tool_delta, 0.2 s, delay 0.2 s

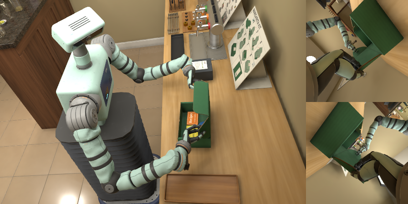R 45 961 733, 92 10 37, -37 1 93, 0, tips 13 33 103, 17 44 104, 3 45 105. L 83 960 998, 79 10 -60, 61 -1 80, 4, tips 13 -28 104, 17 -44 105, 3 -46 105. Base. Camera 1116, -13 71 70, 98 18 0

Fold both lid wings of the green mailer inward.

R499525500562500507500t504528485i500481491m501489494 L499476500439499493496t504469485i498524487m501511494 B500500500
